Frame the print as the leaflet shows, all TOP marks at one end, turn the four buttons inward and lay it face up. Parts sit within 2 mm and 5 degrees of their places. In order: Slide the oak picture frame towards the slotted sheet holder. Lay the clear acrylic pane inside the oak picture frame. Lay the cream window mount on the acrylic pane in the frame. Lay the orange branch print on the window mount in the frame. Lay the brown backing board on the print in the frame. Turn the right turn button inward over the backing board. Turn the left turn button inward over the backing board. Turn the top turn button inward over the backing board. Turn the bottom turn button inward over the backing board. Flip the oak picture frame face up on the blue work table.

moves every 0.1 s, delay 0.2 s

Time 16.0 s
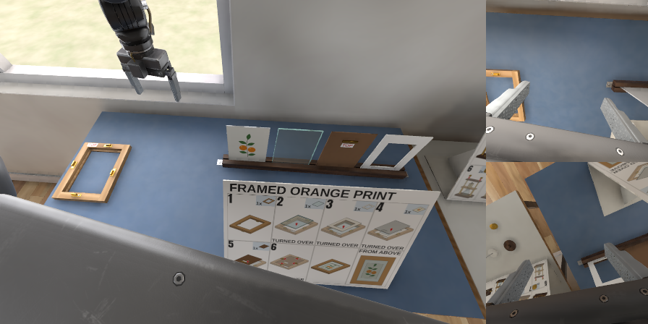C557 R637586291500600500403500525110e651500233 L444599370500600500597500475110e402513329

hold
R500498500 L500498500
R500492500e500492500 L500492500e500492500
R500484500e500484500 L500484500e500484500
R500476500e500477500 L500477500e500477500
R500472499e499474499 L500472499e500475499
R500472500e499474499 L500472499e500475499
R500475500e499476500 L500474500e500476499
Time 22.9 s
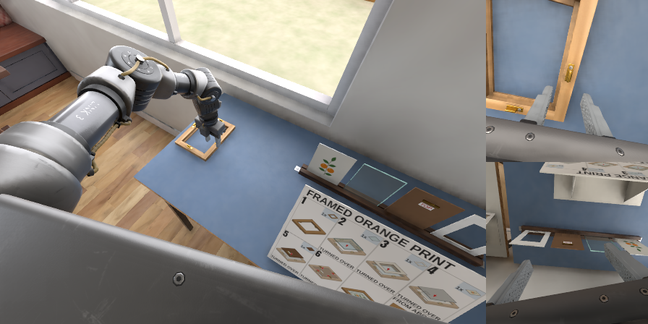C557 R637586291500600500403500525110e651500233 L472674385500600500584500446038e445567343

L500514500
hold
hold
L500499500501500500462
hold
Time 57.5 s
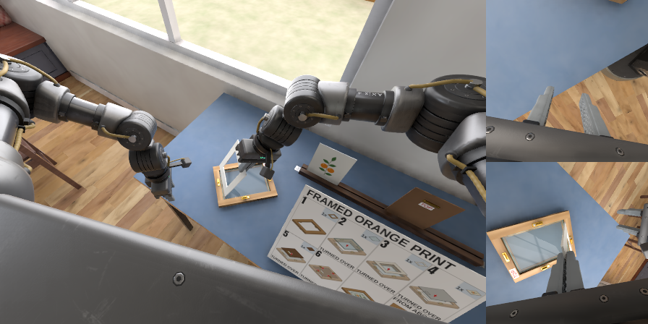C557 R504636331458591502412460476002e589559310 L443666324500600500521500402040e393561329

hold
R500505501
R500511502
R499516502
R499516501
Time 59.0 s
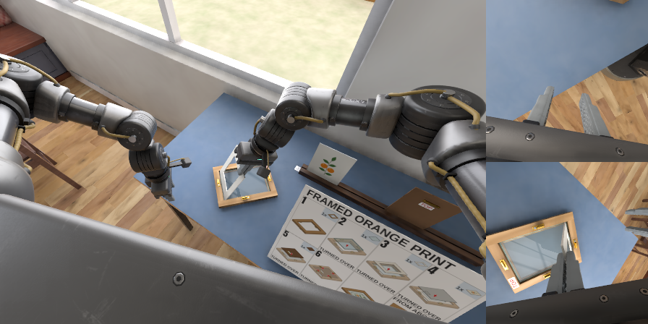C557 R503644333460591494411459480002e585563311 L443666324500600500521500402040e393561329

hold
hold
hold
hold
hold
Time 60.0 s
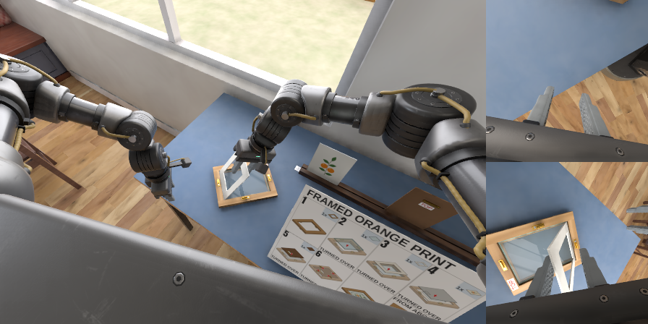C557 R503646335460591492411460480039e581563311 L443666324500600500521500402040e393561329

R524523505
R525526505
R524531504
R521532504
R517533503
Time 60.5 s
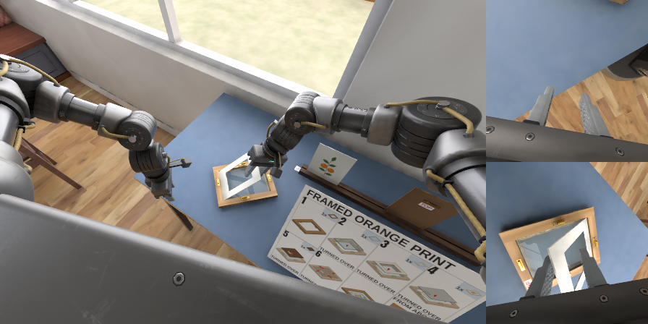C557 R514656337460591492411459480039e587568309 L443666324500600500521500402040e393561329

R513531503
R509527502e496512497
R506522501
R504514501
R502509500
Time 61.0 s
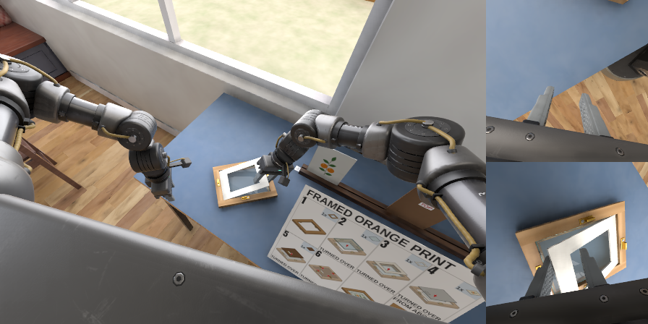C557 R521672338460591492411459480039e588577307 L443666324500600500521500402040e393561329

R503504500
R505502501
R506500502
R507500501
R507499501
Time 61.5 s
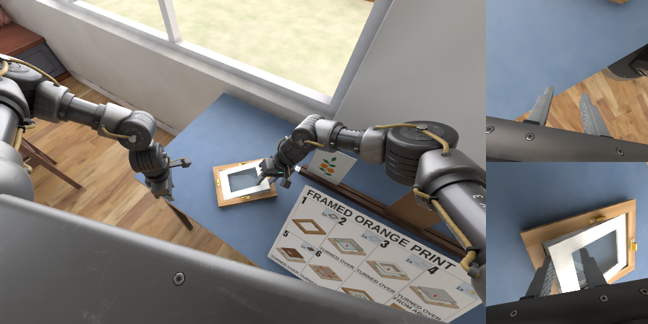C557 R523675339460591492411459480039e587579306 L443666324500600500521500402040e393561329

R507499501
R508498502
R509498501
R506498501
hold
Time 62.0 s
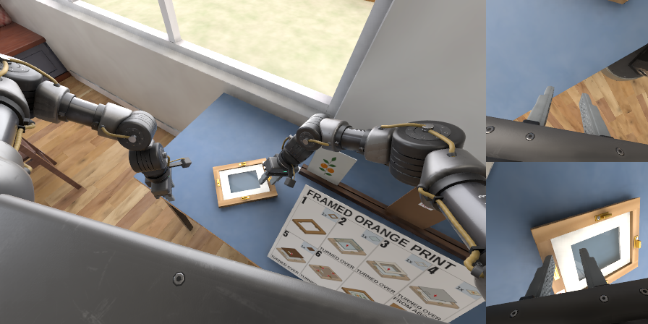C557 R527675340460591492411459480039e590578306 L443666324500600500521500402040e393561329

hold
hold
R505492501500497498500
R511482501501494497500
R517472503503490496500
R523466503503486495506
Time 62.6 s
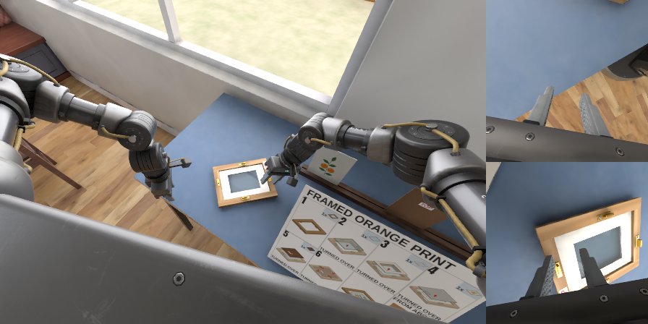C557 R528674340461592492411460479039e591577306 L443666324500600500521500402040e393561329

R530458505504482493500e509455508
R536453504505480492514e512448506
R538450501505477491500
R540449498505476491507
R543452495505477491500
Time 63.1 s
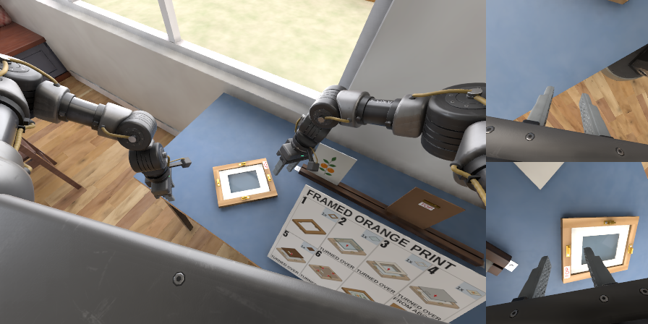C557 R541655342473596490416471455053e596558309 L443666324500600500521500402040e393561329

R547456495505480492500
R551464499504484493500
R554471503503487495500e522468486
R551480506502491496500e519476487
R545486508502493497500
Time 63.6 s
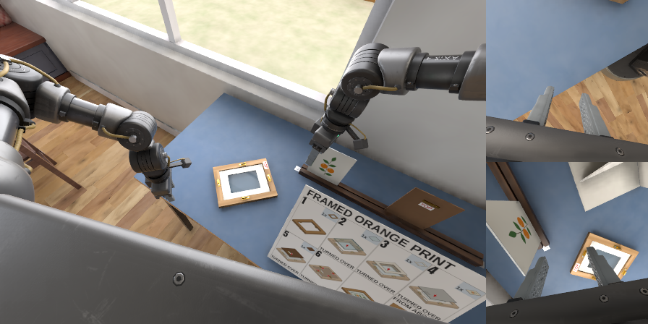C557 R563633341490599492435488425060e607535305 L443666324500600500521500402040e393561329

R534496508502495498500
R524502507501495498500
R513504504
hold
hold
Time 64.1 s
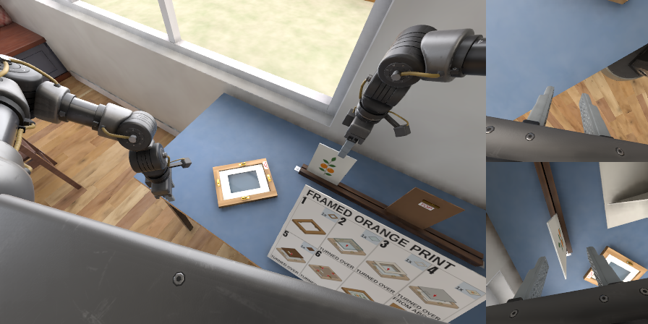C557 R583627345496600495445493417060e614529301 L443666324500600500521500402040e393561329

R500500500
hold
R501505501501500499487
R502513502502499499500
R502521502502499499475
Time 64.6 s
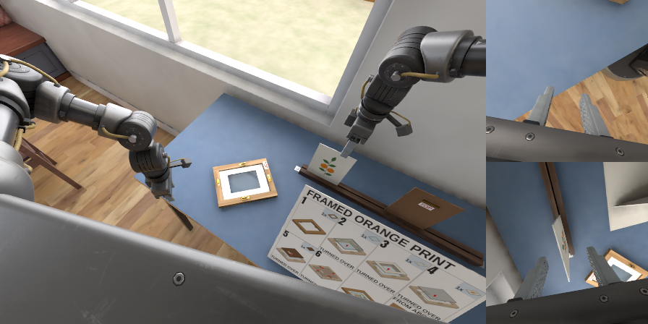C557 R585628345496600495445494416060e614529301 L443666324500600500521500402040e393561329

R503526502502500499500
R501526502502500499490
R500524501
R500517500e501518501
R500509499
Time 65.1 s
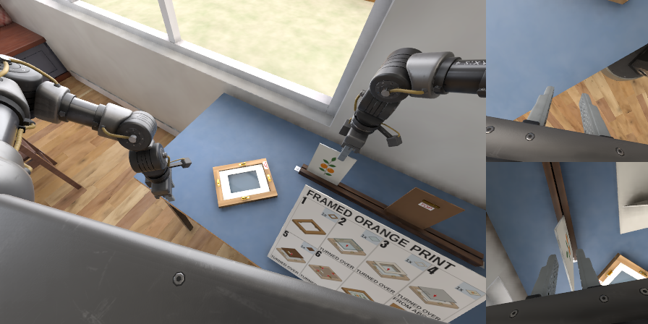C557 R585639346498600498446497416028e613536302 L443666324500600500521500402040e393561329

hold
hold
R500500500500500500471
R500500500
hold
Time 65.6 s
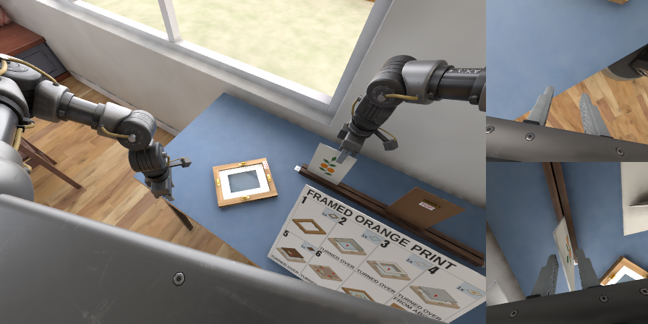C557 R585642346498600498446498416028e614540302 L443666324500600500521500402040e393561329

hold
hold
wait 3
R499493499501500499500
R499486498502500499500
R498478497502500499500
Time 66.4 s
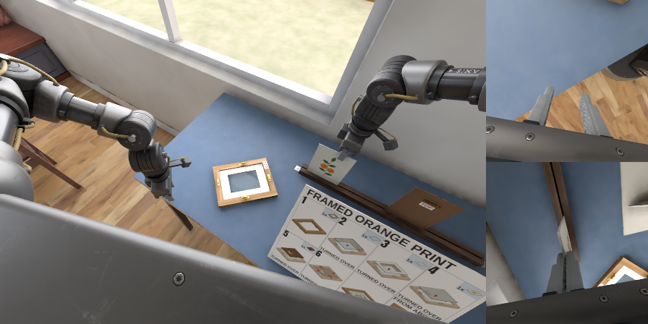C557 R585642346498600498446497416001e614540302 L443666324500600500521500402040e393561329

R497475497502498499500
R491477497503491500500
R483483496504483501500
R471487495505476502500
R463488495506472503500
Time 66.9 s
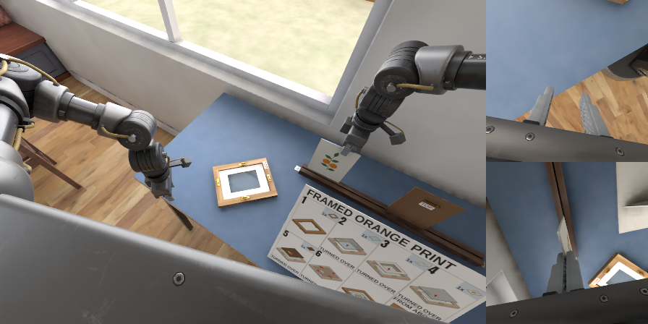C557 R584632345500600502450501414001e616533300 L443666324500600500521500402040e393561329

R460489496507470503500e491489503
R461491497507469503500e489489504
R464493497507469503500
R469495497507470503500
R472496498507470503500
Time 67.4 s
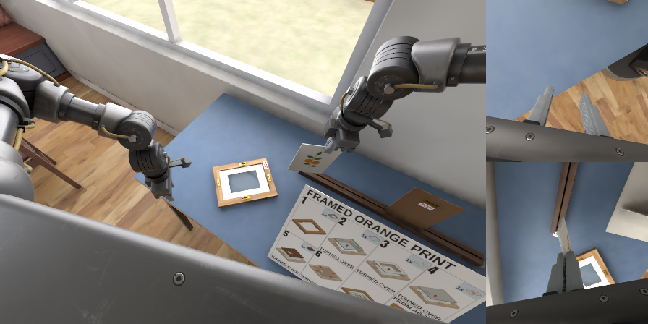C557 R566627343493599511495510401001e613528301 L443666324500600500521500402040e393561329

R475497499507470502500
R476498499507470502500
R476499499507470502500e495499502
R475501500506470503500e493500503
R474502500506469503500e490502505
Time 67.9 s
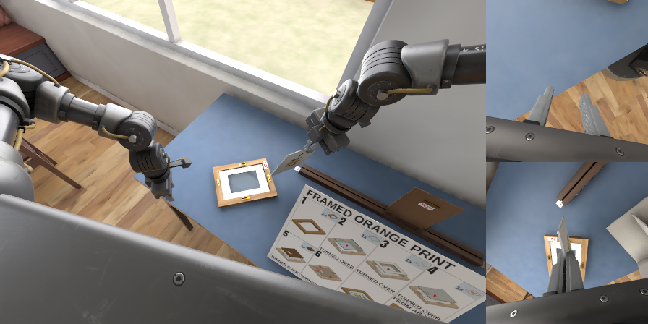C557 R552625342482597516545523414001e610527302 L443666324500600500521500402040e393561329

R471503501506469503500e487504507
R467504502507469502500
R462506502507470502500
R457507503507470503500
R450508504506470503500
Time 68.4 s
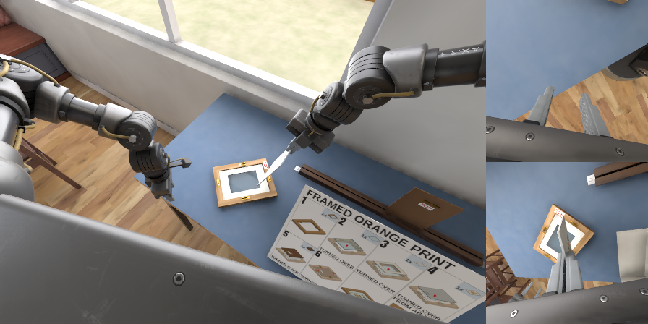C557 R538627342469594513581533452001e604528305 L443666324500600500521500402040e393561329

R445510505506470502500e454510514
R445511504506473502500e451510512
R450512504505477502500
R461513502504481502500
R474512502504485502500
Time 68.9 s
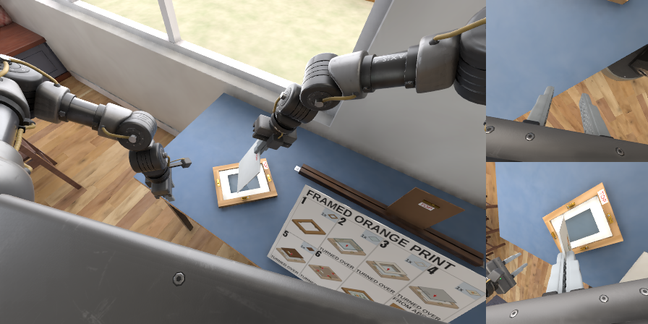C557 R513631344461592504592539502001e584533311 L443666324500600500521500402040e393561329

R488508501502492501500
R496503500501497501500
hold
hold
hold
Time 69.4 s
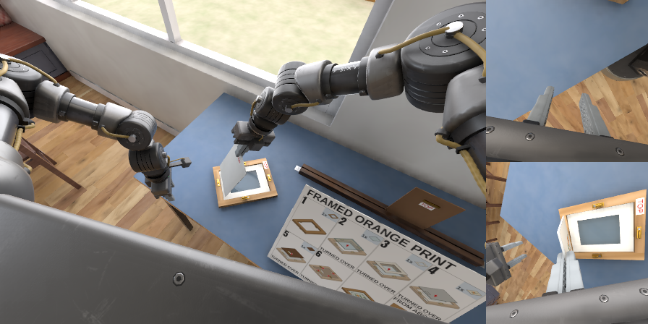C557 R501636344459591500588540524001e573538313 L443666324500600500521500402040e393561329

R500504501
R500510502
R500515501e500518501
R500515500e501518501
R500511499e501513500
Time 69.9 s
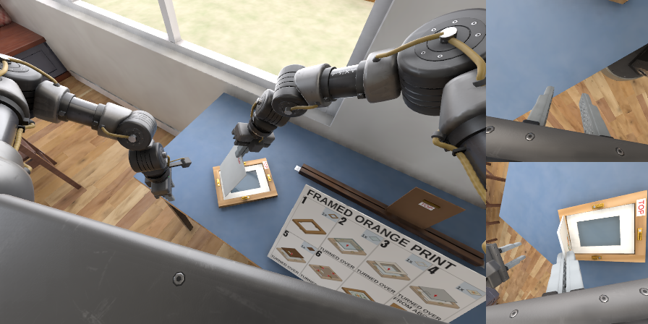C557 R501638345458591500588540524001e573539313 L443666324500600500521500402040e393561329

R500506499
R499504496
R500500497499500499500
R499502500497500499500
R498503505495500499500
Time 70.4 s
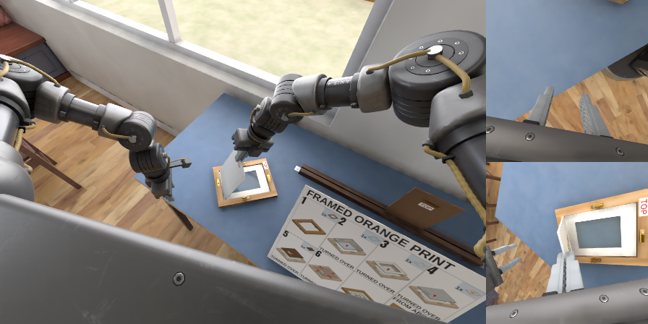C557 R500643344458591500588540524001e573545313 L443667324500600500521500402040e393561329

R497504508494500499500
R497504508494500498500
R497502505e490510499
R498500502499500500539
R500500500
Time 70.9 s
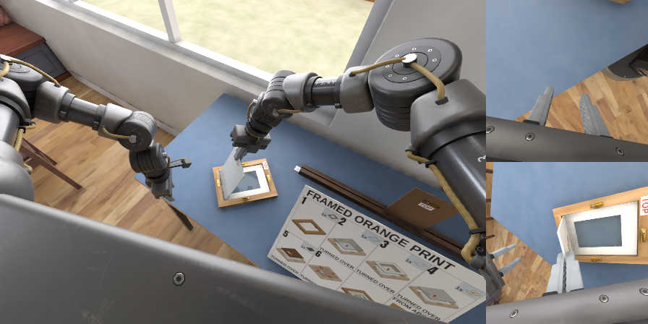C557 R499645347461592491589540520001e567548313 L443667324500600500521500402040e393561329

hold
hold
hold
hold
hold
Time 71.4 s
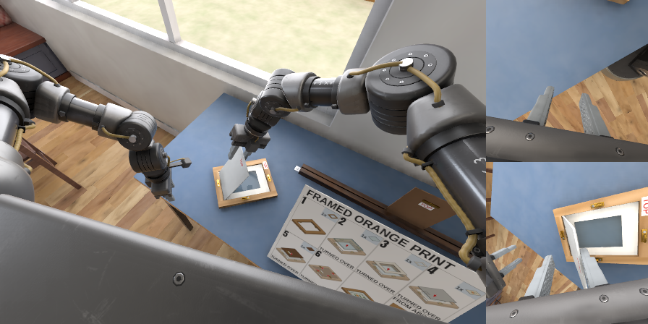C557 R499645347460591491589541520040e567550313 L443666324500600500521500402040e393561329

R505503501
R510507502
R517513504
R521518505
R525524505
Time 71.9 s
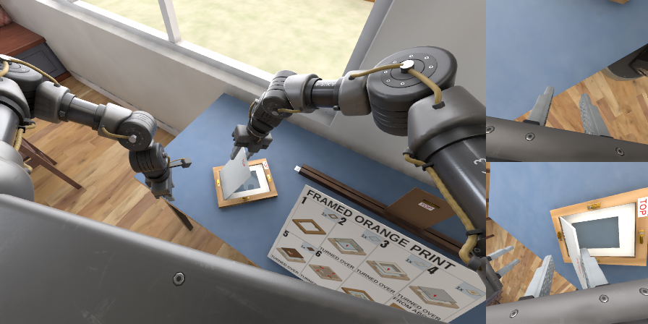C557 R501646348460591491589540520040e568550313 L443666324500600500521500402040e393561329

R525528504
R523531504e509526496
R521532504e505529496
R517533503e500529496
R513531503e497528494
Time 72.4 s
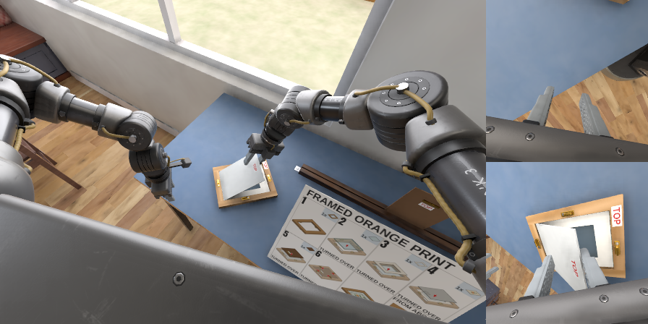C557 R513660350460591491589541520040e572559312 L443666324500600500521500402040e393561329

R509527502e494525495
R506522501e493520495
R503515500
R502509500
R503504500
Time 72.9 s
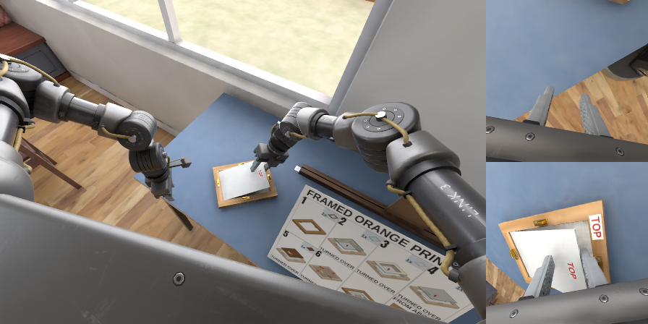C557 R519673352460591491589541520041e571572310 L443666324500600500521500402040e393561329

R505502501
R506500501
R507500501
R507499501
R507499502
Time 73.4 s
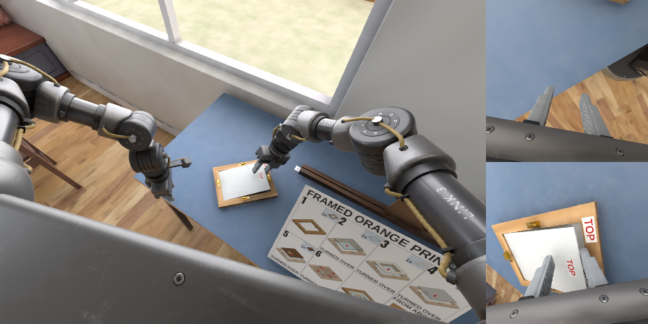C557 R521675352460591491589541520040e571575309 L443666324500600500521500402040e393561329

R508498502
R509498502
R506498501
hold
hold
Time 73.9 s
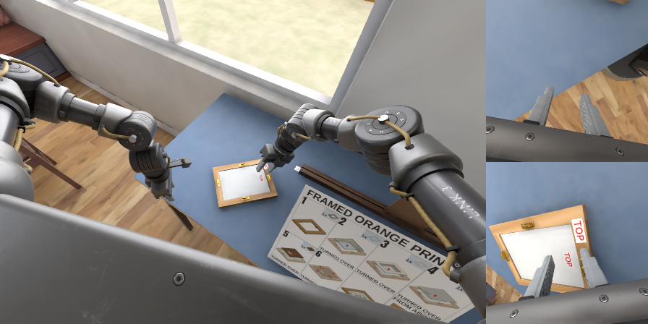C557 R525674353460591491589541520040e573574309 L443666324500600500521500402040e393561329

R508494498500498499500
R517488496501496498503
R530482493502494497500
R538481489502492497507
R548480486502490496500e542476497
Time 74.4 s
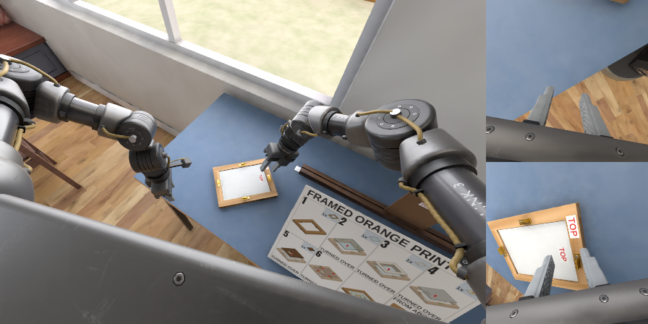C557 R529671352462592491589539523042e577571310 L443666324500600500521500402040e393561329

R554480483502489495504
R559479480503486494500e547475491
R560480480503484493505e542475489
R561480480503483493500e541478486
R561480480503483493503e539477484
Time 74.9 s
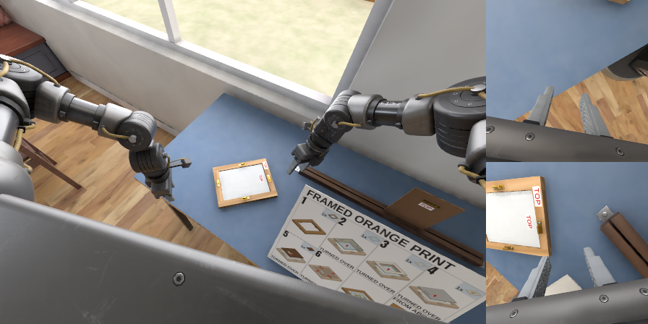C557 R555661344472596489586530543056e598558308 L443666324500600500521500402040e393561329

R560479480503485494500e540478480
R559478481503486495500e540479478
R559477482503488496500e540481474
R558476481502490496500e538484472
R558475481502491497500
